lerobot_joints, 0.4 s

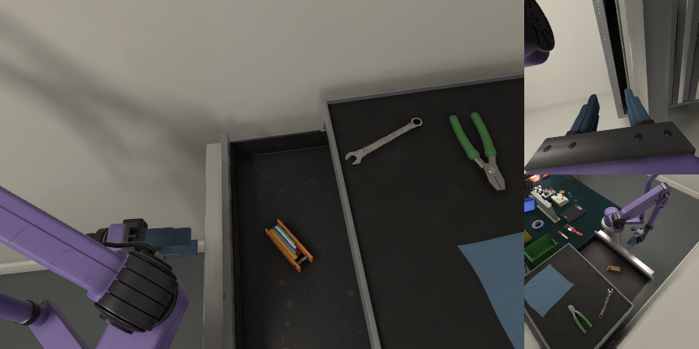R joints -20 -84 57 134 -31 76 96, 218 120 972, 69 -72 -8, -4 7 -100, 47. Camera 180 -183 1553, 32 42 -85, 65 -75 -12
{"j1.pos": -20.5, "j2.pos": -83.7, "j3.pos": 56.5, "j4.pos": 133.9, "j5.pos": -30.8, "j6.pos": 76.5, "j7.pos": 96.2, "grip.pos": 50}

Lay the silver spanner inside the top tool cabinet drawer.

{"j1.pos": -8.0, "j2.pos": -77.3, "j3.pos": 39.3, "j4.pos": 139.1, "j5.pos": -42.6, "j6.pos": 71.9, "j7.pos": 95.8, "grip.pos": 42}
